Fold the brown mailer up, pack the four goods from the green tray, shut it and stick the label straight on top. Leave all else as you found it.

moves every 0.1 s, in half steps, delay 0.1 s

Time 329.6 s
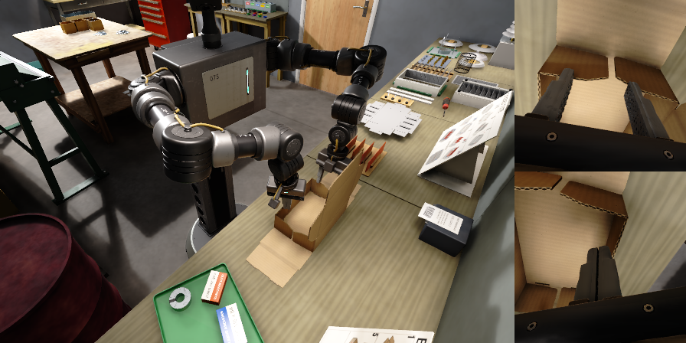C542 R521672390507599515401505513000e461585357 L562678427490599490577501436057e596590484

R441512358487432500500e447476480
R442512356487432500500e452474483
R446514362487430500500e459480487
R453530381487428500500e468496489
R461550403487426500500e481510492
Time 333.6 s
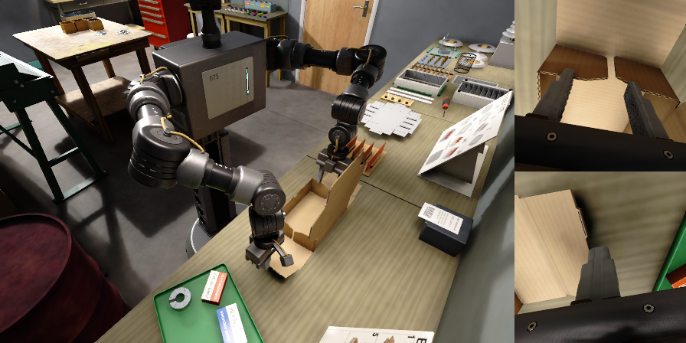C542 R506682353499600499436499424000e454583354 L563678427491599490577501436056e596589484

R549484554
R546498551
R535500536
R519502518
R491498485504500498500e482492493
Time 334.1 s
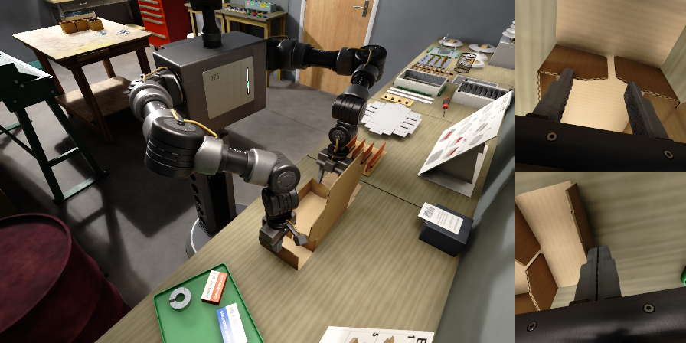C542 R514679363500600499436500423000e461582358 L563678427490599490577501437056e596590484

R466496454507500495500e448490478
R445506429508500494500
R440526422509500492500
R454556439512500492500
R472574461512500492500
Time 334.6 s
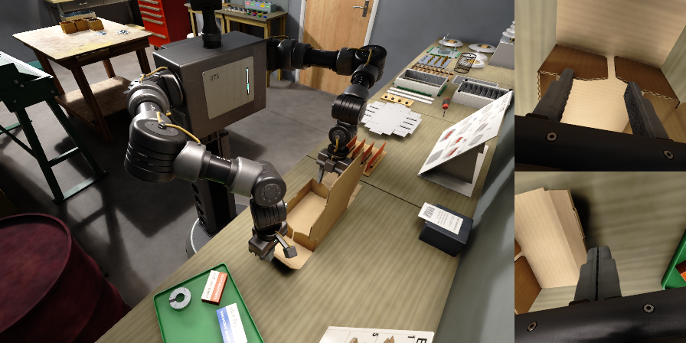C542 R504683350505600506436508423000e447584352 L563678427491599490577501437056e596590484

R490576484508500494500
R501560496505500494500
R507536501503500497500
hold
R504504498
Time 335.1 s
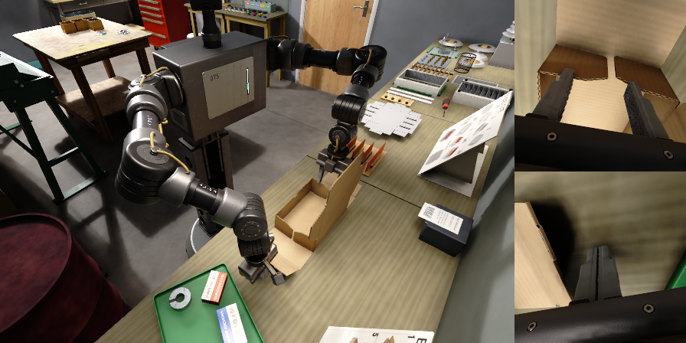C542 R503695349509599511437514424000e445593350 L563678427491599490577501437056e596590484

hold
hold
hold
R523500522512500492500
R543498546522500482500
R554496560529500477500
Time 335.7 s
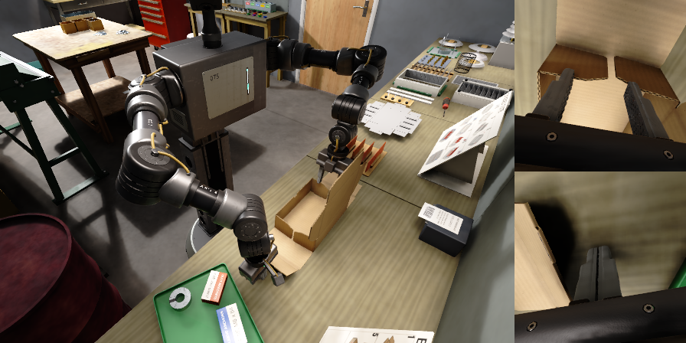C542 R505694351512598514437518424000e444594350 L563678427491599490577501437056e596590484

R551494558528500476500
R544486544519502477500
R534474528507504479500
R529456516495508481500e466480490
R527442512487510479520
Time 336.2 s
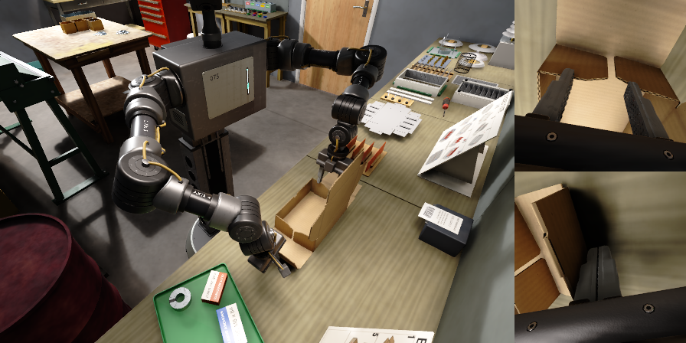C542 R514690362529592527441540429000e438597349 L563678427491599490577501437056e596589484

R531436515479512478500
R536440519474512481540
R547450531471512484527
R553464536470512486529
R560482547470512489500
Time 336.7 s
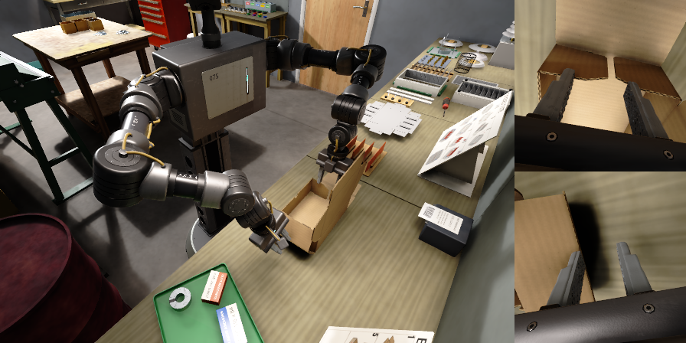C542 R521677367544589507441535428048e436590348 L563678426491599490577501437056e596589484

R563498552472510490496
R561516555478506498500e602500530
R555528553485502503487e603500536
R538548542484500513500e606508541
R519562518478500521490
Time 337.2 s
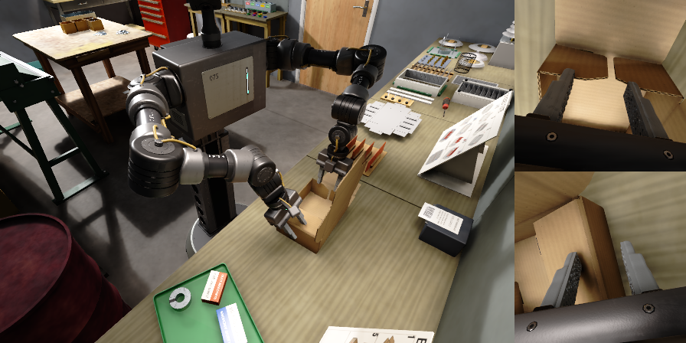C542 R534677379548587489438525425045e457590355 L563678426491599490577500437056e596589484

R501566498471500525500
R493560489471500525489
R490544484480500518500
R491530485492500509483
R491518482497500503500
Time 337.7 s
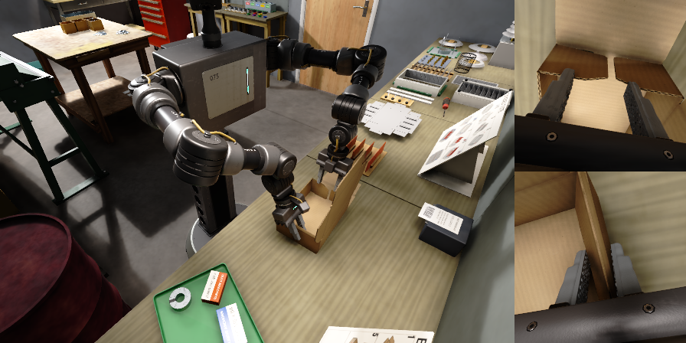C542 R534688379535590473436501423022e471593362 L563678426490599489577501437056e596590484

hold
hold
R498514493
R498528493
R498544493497502503496
